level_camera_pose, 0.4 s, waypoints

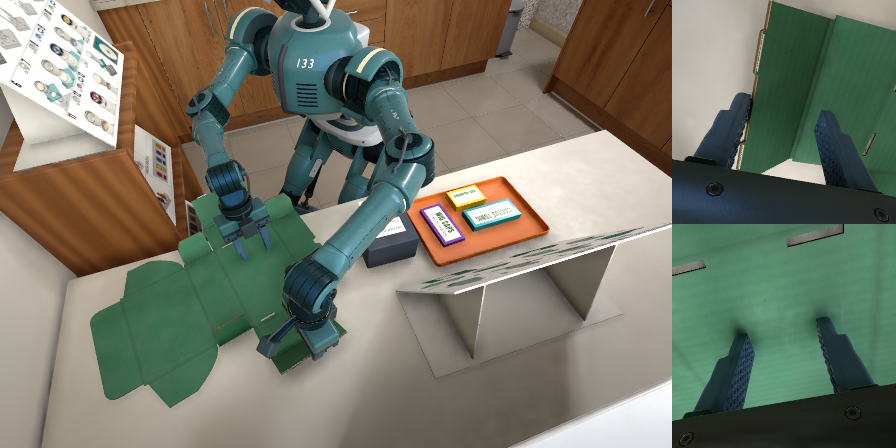R -225 701 494, 9 98 -14, 84 0 54, 50. L -80 655 252, -12 99 1, -54 -7 84, 51. Base. Camera 717, -3 78 63, 100 4 0
R444675373509598486584500554050 L480664313488599501446493584051 B500500500

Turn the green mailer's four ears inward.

R444678373510599486584499554050 L475662321491600498446497584050
